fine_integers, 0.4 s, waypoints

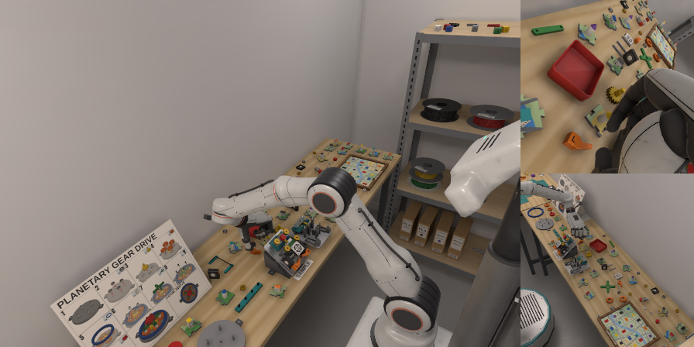R 647 -84 63, -17 -2 -98, 14 -99 -1, 14, tips 24 42 154, 24 91 157, 9 62 105, -14 57 94, -30 55 84. Base. Camera 0 631 1004, 54 -65 -54, -80 -60 -8
64664,-8431,6275,31148,2199,-2765,1362,2442,4169,15436,2442,9123,15662,901,6199,10531,-1434,5695,9413,-3044,5545,8441,0,0,0

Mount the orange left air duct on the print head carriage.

66579,-8219,2412,31112,2429,-2774,1350,2448,4149,15439,2423,9148,15584,895,6202,10544,-1444,5755,9324,-3003,5547,8425,3,-9,-1
